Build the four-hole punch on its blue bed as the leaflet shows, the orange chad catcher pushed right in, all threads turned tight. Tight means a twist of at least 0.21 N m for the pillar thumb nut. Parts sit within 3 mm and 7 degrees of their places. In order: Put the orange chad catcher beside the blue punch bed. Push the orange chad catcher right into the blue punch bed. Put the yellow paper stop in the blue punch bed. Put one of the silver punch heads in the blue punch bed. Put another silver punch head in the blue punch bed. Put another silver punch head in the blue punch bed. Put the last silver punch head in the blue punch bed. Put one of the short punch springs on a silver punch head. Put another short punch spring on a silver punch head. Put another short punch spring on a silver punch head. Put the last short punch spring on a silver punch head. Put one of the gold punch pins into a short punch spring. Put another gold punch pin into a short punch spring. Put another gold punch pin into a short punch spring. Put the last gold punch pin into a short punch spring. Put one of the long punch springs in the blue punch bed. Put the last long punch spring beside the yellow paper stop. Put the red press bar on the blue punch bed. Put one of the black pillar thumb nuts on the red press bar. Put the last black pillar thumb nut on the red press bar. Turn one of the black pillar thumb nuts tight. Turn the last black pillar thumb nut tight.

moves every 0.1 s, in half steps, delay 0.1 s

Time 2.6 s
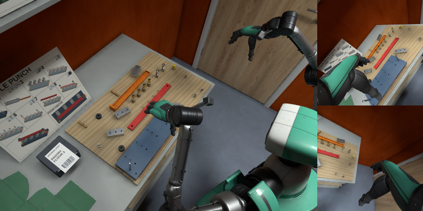C555 R603658438500600500445501583096t515488623i521606624m504606625r487607622l472604602e684660411 L521677356501600500556499417096t515512623i521394624m504394625r487393622l472396602e530687275

hold
R501492498 L501492498
R503478495502500501500e498486499 L503478495502500501500e497494508
R506460492e501470496 L504460493e495480511
R506444492e501454491 L504446493502500501500e498466511
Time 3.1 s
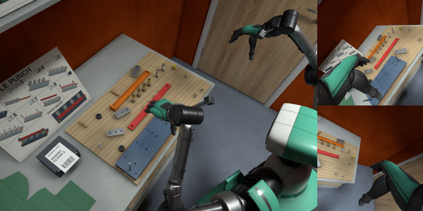C555 R603654437500600500445500583096t515488623i521606624m504606625r487607622l472604602e683658410 L521672356500600501556500417096t515512623i521394624m504394625r487393622l472396602e529685277

R504438493e497446486 L503440495e501456513
R501438498e495444482 L501438498e503452514
R499446502500500500500e497446483 L499446502e505452511
R498454503e502452487 L499454502e505456503
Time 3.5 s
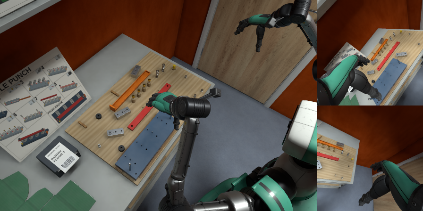C555 R604641436500600500445499583096t515488623i521606624m504606625r487607622l472604602e683646406 L521660355500600501556501417096t515512623i521394624m504394625r487393622l472396602e530676279

R499456502e502452487 L501456503e506458502
R500458500e503452488 L502456501e506458502
R499458502e501454488 L500458500e507460504
R498458503e499454487 L499458502e504462508
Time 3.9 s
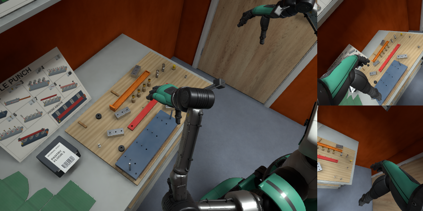C555 R603632436500600501445500583096t515488623i521606624m504606625r487607622l472604602e683637404 L521651355500600501556501417096t515512623i521394624m504394625r487393622l472396602e531667280

R497462505e498456489 L498460503e505466511
R497472505498500499500e500462493 L498470503e505472511
R497482505e502470497 L497482505e504482508
R498496503 L497496505498500499500e501496513
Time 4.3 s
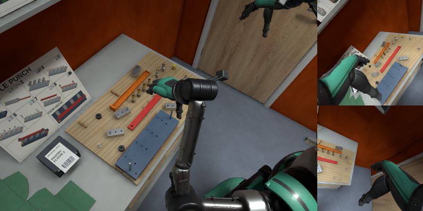C555 R603626437500600500445500583096t515488623i521606624m504606625r487607622l472604602e682630402 L521645356500600501556500417096t515512623i521394624m504394625r487393622l472396602e532662281

hold
hold
hold
hold
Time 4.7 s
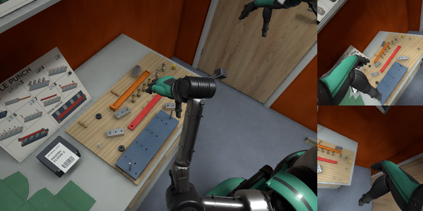C555 R602627438500600500445501583096t515488623i521606624m504606625r487607622l472604602e683629402 L520645356501600500556499417096t515512623i521394624m504394625r487393622l472396602e532662283

hold
B502502503
R500498500 B507507510
B514514519
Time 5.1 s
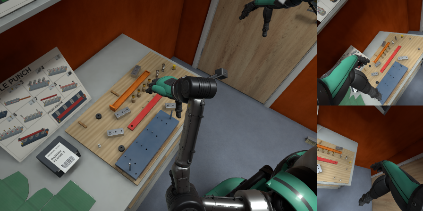C555 R602626437500600500445500583096t515488623i521606624m504606625r487607622l472604602e682628402 L520645355501600500556499417096t515512623i521394624m504394625r487393622l472396602e532662283

B521521529
B526527537
B531532544
L497500498 B534536548
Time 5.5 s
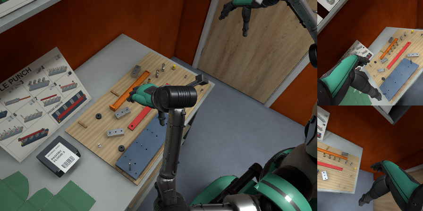C555 R578627434500600500438500578096t515488623i521606624m504606625r487607622l472604602e665628406 L503645346501600500563499422096t515512623i521394624m504394625r487393622l472396602e523662275

B536538552
B536539553
B536538553
B534537550
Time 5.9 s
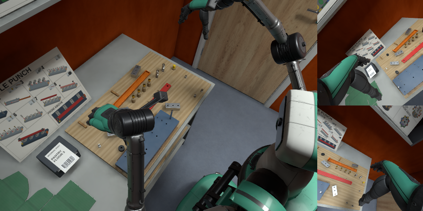C555 R538627424500600500427500568096t515488623i521606624m504606625r487607622l472604602e629628409 L478645326501600500573499432096t515512623i521394624m504394625r487393622l472396602e508662259

B531533546
B527529540
B523523532
B517517524
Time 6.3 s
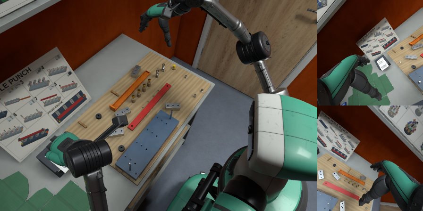C555 R503627409501600500418501558096t515488623i521606624m504606625r487607622l472604602e592628406 L456645304501600500582499442096t515512623i521394624m504394625r487393622l472396602e494662240

B510510514
hold
hold
hold
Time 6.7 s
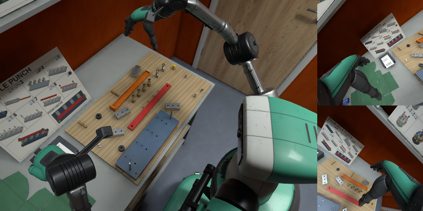C555 R497627406501600500417501556096t515488623i521606624m504606625r487607622l472604602e585628405 L453646299501600500583499445096t515512623i521394624m504394625r487393622l472396602e492662236

hold
hold
hold
hold
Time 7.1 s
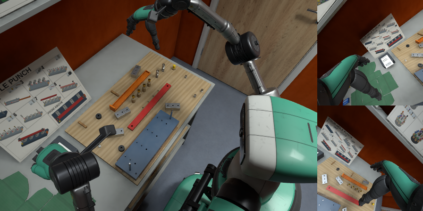C555 R498627406500600500417500556096t515488623i521606624m504606625r487607622l472604602e586628405 L453645300501600500583499445096t515512623i521394624m504394625r487393622l472396602e492662236

hold
hold
hold
Ri501500500m501500500r500484501l500495502
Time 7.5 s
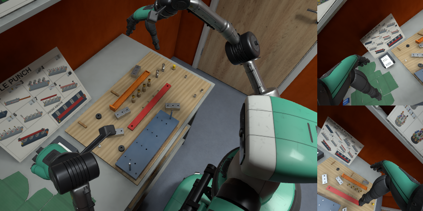C555 R498626406500600500417500556096t515488623i521606624m504606625r487607622l472604602e586628405 L454645300501600500583499445096t515512623i521394624m504394625r487393622l472396602e492662236

Ri502500500r500456492l502471507
Ri502500500m502500500r502439465l506443491
Rr503455448l507443463
Rl504470455
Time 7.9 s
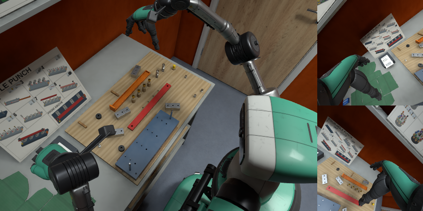C555 R498626406500600500417500556096t515488623i523605624m506606625r489542587l478545592e586628405 L454645300501600500583499445096t515512623i521394624m504394625r487393622l472396602e492662236

Rl500494469
R500500500l500500491 L500500500
Rr500500496l501500496
R498500499
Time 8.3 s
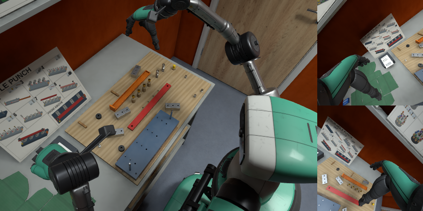C555 R498627406500600500417500556096t515488623i523606624m506606625r490540570l478538563e586628405 L453645300501600500583499444096t515512623i521394624m504394625r487393622l472396602e492662236

R496502495496498502500
R492504487492494504500
R487508479487492508500e506506509
R483510472483488510500e507508512
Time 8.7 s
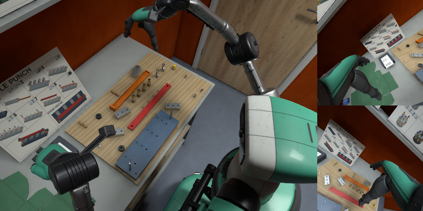C555 R497627405498600497416500554096t515488623i523606624m506606625r490540567l479539560e585629405 L454645300501600500583499445096t515512623i521394624m504394625r487393622l472396602e492662236

R480510462477486513500e510508514
R479510452468484515500e509514518
R479508442462482518500e513516521
R481504434455482520500e512522525
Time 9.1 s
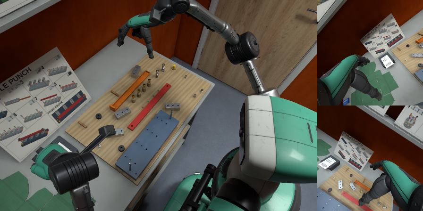C555 R491630394489596475410501543096t515488623i523606624m506606625r490540567l479539560e588632409 L454645300501600500583499445096t515512623i521394624m504394625r487393622l472396602e492662236

R484498427448482520500e514526526
R491488424441482520500e515526527
R497476421432484519500e520528528
R505464424423486518500e523530530
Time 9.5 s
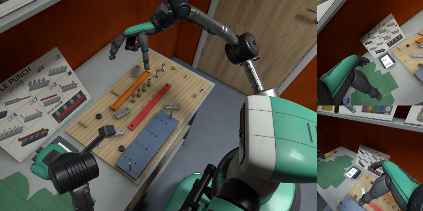C555 R488628380482581444406502533096t515488623i523606624m506606625r490540567l479539560e590635413 L453645300501600500583499445096t515512623i521394624m504394625r487393622l472396602e492662236

R512452431413488514500e525534531
R517438446407492510500e528536531
R521430466400496505500e530536530
R519426489395500499500e532536528
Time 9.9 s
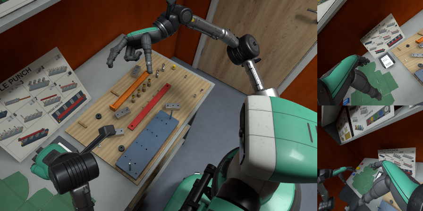C555 R490616365481533408403510523096t515488623i523606624m506606625r490540567l479539560e595641418 L454645300501600500583499444096t515512623i521394624m504394625r487393622l472396602e492662236

R518426517389502493500e534540528
R513434545384506487500e537544527
R506450574380510477500e541542525
R498474597379514469500e541542525
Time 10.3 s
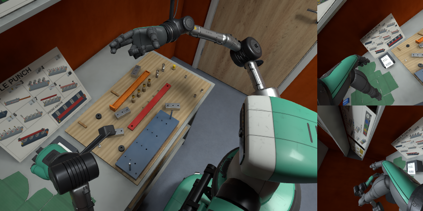C555 R493599370477461411405528512096t515488623i523606624m506606625r490540567l479539560e601649424 L453645300501600500583499445096t515512623i521394624m504394625r487393622l472396602e492662236

R490504611379514462500e542536521
R485538613379512455500
R481564603379508448500
R483584590376502444500
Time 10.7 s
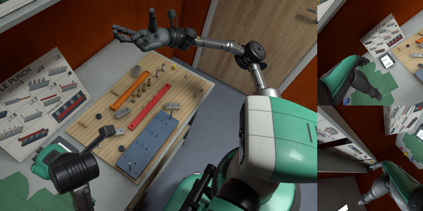C555 R490602397449417479419555479096t515488623i523606624m506606625r490540567l479539560e611658428 L453645300501600500583499445096t515512623i521394624m504394625r487393622l472396602e492662237

R487604580373498441500e529524507
R496628577369500441500e527528506
R509650576369508441500
R528666577371516440500
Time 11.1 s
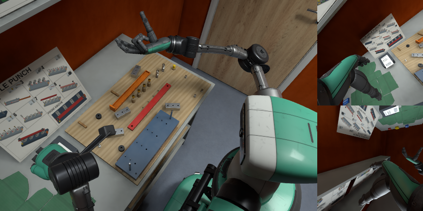C555 R488629415422456544439542433096t515488623i523606624m506606625r490540567l479539560e618663429 L454645300501600500583499444096t515512623i521394624m504394625r487393622l472396602e492662236

R549674571377522439500
R574672566387526439500
R597664563400532440500
R619650563414534442500
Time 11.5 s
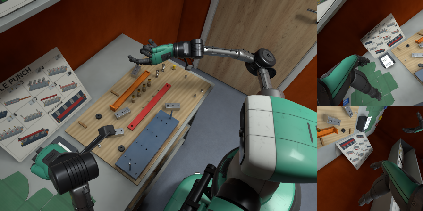C555 R499662428427525563437510423096t515488623i523606624m506606625r490540567l479539560e627667430 L453645300501600500583499445096t515512623i521394624m504394625r487393622l472396602e492662236

R634634559424534444500
R642616547432532450500
R641596530439530454500
R634574513444524458500
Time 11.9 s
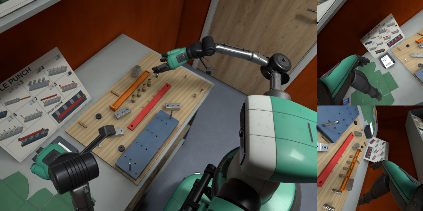C555 R528691438459577549422498438096t515488623i523606624m506606625r490540567l479539560e644669426 L454645300501600500583499444096t515512623i521394624m504394625r487393622l472396602e492662236

R623556500448520463500
R609540491455518467500
R595528487461514472500
R582516485467512478500
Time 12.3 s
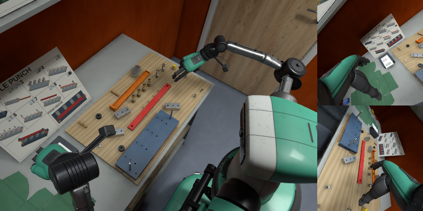C555 R556703435488597519413499451096t515488623i523606624m506606625r490540567l479539560e660669419 L454645300501600500583499445096t515512623i521394624m504394625r487393622l472396602e492662236

R568510485471510483500
R552504487477508487500e522488481
R538502490483504489500
R524502492488502492500
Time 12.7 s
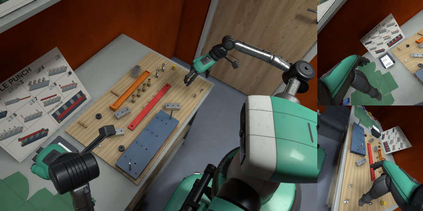C555 R567705432497600504410499456096t515488623i523606624m506606625r490540567l479539560e665667415 L454645300501600500583499445096t515512623i521394624m504394625r487393622l472396602e492662236

R512498496
hold
hold
hold
R500512500t500505501i500492501m500495500
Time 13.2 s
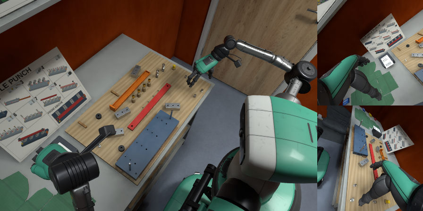C555 R569705431500600500410500457096t515488623i523606624m506606625r490540567l479539560e667667414 L454645300501600500583499445096t515512623i521394624m504394625r487393622l472396602e492662236

R500530500t500510501i500486501m500489500
R501556498498500499500t500511501i500486500m500488500
R501576498t500513500i501489500m500488500
R503586499t500512500i501488500m500488500
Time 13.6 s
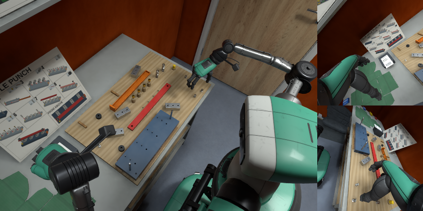C555 R569712430500600499410500457078t515499624i523590625m506595625r490540567l479539560e667666414 L454645300501600500583499445096t515512623i521394624m504394625r487393622l472396602e492662236

R503582499t500512500i500487500m500488500
R503564499t500513500i500488500m500488500
R501542498t500511500i500488500m500488500
R500520500t500510500i500489500m500488500
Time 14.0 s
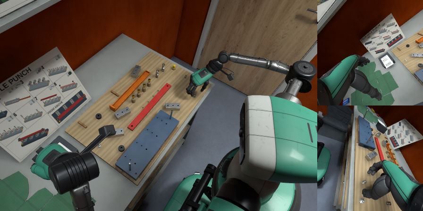C555 R570727430500600499410500457047t515515624i524575625m506579625r490540567l479539560e667667414 L454645300501600500583499445096t515512623i521394624m504394625r487393622l472396602e492662236

Rt500509500i500495500m500489500
Rt500509500i500497500m500495500
Rt500503500m500496500
Rt500499500m500499500
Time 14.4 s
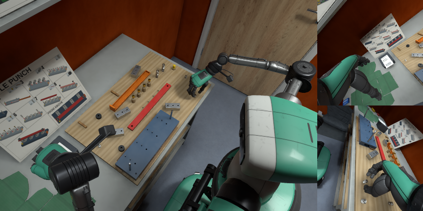C555 R570729430500600499410500457026t515526625i524567625m506568625r490540567l479539560e667667414 L454645300501600500583499445096t515512623i521394624m504394625r487393622l472396602e492662236

Rt500504499i499497499m500496499r500500499l500500499
Rt500502500i500499500m500499500
R500506500t500504499i500498499m500498499
R500516500t500500501i500501500m500501500
R500522500
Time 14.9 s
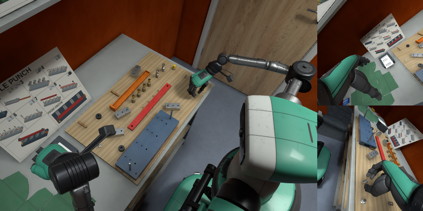C555 R570729430500600499410500457021t515528624i524564625m506565625r490540566l479539559e667667414 L454645300501600500583499445096t515512623i521394624m504394625r487393622l472396602e492662236

R502520501
R502512501
Rt500500499
hold
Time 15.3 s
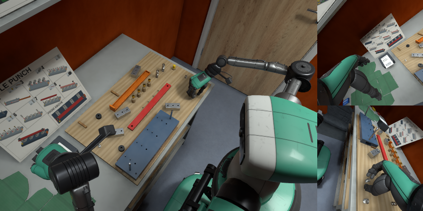C555 R570733431500600499410500457023t515528625i523565625m506565625r490540566l479539559e666667414 L454645300501600500583499445096t515512623i521394624m504394625r487393622l472396602e492662236

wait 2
Rt500504500i500497500m500496500
hold
Ri500496500m500496500
Rt500503500i500496500m500496500
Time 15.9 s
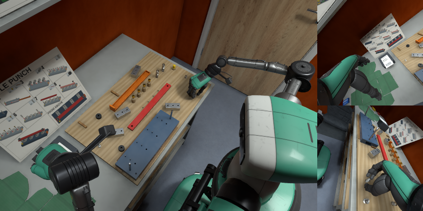C555 R570733430500600499410500457017t515531624i523563625m506562625r490540566l479539559e666667414 L454645300501600500583499445096t515512623i521394624m504394625r487393622l472396602e492662236

Rt500503500i500496500m500496500
Rt500503500i500496500m500496500
Rt500503500i500496500m500496500
Rt500504500i500496500m500496500
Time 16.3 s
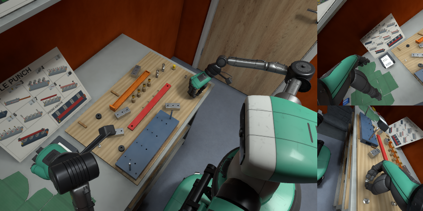C555 R570733430500600499410500457009t515534624i523558625m506558625r490540566l479539559e666667414 L454645300501600500583499445096t515512623i521394624m504394625r487393622l472396602e492662236

Rt500502500i500495500m500495500
Ri500499500m500499500
Rt500506498i499499499m500499498r500501498l500500499
Rr500500497l500500497
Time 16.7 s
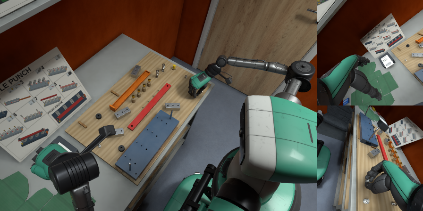C555 R570733430500600499410500457006t516535625i524555626m506555626r490540566l479539559e666667414 L454645300501600500583499445096t515512623i521394624m504394625r487393622l472396602e492662236

R499494497t500507498i499497499m500497499r500500497
R500484493500502500500i500496499m500496499r500500497l501501497
R501482488r500500497
R501490484r500501498l500501498
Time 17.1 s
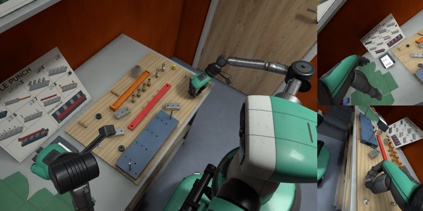C555 R570732430500600499410500457004t516536624i524556625m506555625r490540562l479539556e666667414 L454645300501600500583499445096t515512623i521394624m504394625r487393622l472396602e492662236

R501498484
hold
Rr499501499
hold
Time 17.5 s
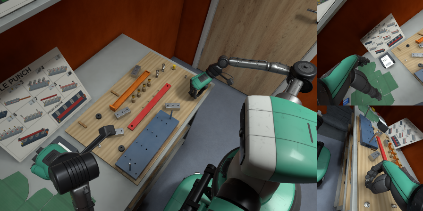C555 R570731427500600500410500457004t516536624i524556625m506555625r490541560l479540554e667666413 L454645300501600500583499445096t515512623i521394624m504394625r487393622l472396602e492662236

hold
R500504500
R500510500
R500514500499498502500
R500512500
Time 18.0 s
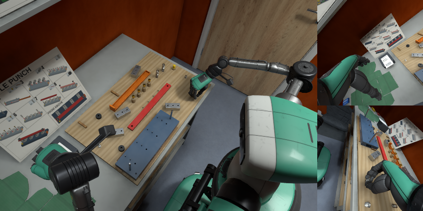C555 R570732427500600499410500457004t516536624i524556625m506555625r490541560l478540554e667666413 L454645300501600500583499445096t515512623i521394624m504394625r487393622l472396602e492662236

hold
hold
hold
Rt500503499i499498499m500498499
Rt500501500i500499500m500499500
